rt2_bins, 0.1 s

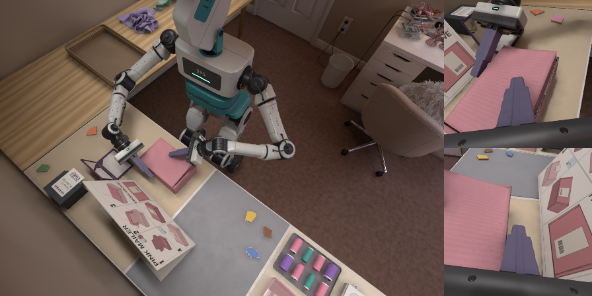R 594 19 66, 16 85 -50, 98 -18 0, 0. L 470 57 113, 34 -75 -57, -91 -41 -1, 0. Base. Camera 813 474 1132, -43 -21 -88, -53 85 6

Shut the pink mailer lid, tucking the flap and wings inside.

0 128 128 128 128 128 128 255 127 128 124 128 128 128 255 128 128 128
